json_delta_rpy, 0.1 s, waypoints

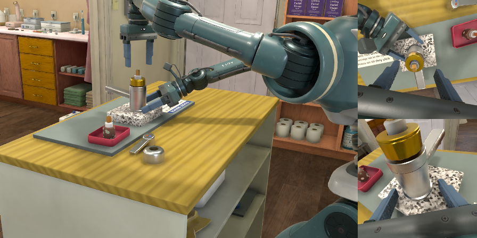R 601 266 57, 40 80 -43, 89 -45 0, 81. L 596 288 209, 0 0 -100, -4 100 0, 70. Base. Camera -461 952 442, 74 -59 -32, -61 -79 3

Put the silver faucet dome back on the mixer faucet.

{"right": {"position": {"x": -1.7, "y": 0.9, "z": -12.0}, "rotation": {"roll": -1.4, "pitch": 0.5, "yaw": 0.4}}, "left": {"position": {"x": -9.6, "y": 9.3, "z": 4.5}, "rotation": {"roll": 0.0, "pitch": 0.2, "yaw": -10.5}, "grip": 0.65}, "base": {"forward": -0.2, "left": 0.1, "turn_left": 0.0}}
